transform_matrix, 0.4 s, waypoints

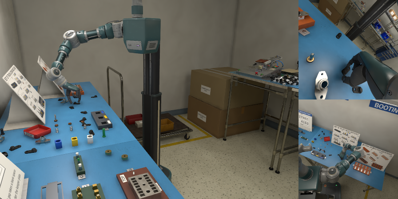R 414 -244 919, 0 9 -100, -90 44 4, 20, tips 15 22 125, 15 71 126, 7 44 73, -10 40 62, -21 39 57. Base. Camera 1176 1066 1389, -72 -62 -30, -65 76 1
matrix: -0.437 -0.899 0.001 0.414 -0.896 0.435 0.088 -0.244 -0.079 0.037 -0.996 0.919; gripper: 0.020; thumb: 0.015 0.022 0.125; index: 0.015 0.071 0.126; middle: 0.007 0.044 0.073; ring: -0.010 0.040 0.062; little: -0.021 0.039 0.057
base: 0.000 0.000 0.000

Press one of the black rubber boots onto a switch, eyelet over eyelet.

matrix: -0.331 -0.943 0.027 0.413 -0.941 0.332 0.063 -0.244 -0.069 -0.004 -0.998 0.944; thumb: 0.016 0.022 0.124; index: 0.016 0.071 0.126; middle: 0.007 0.044 0.074; ring: -0.010 0.040 0.066; little: -0.021 0.040 0.058
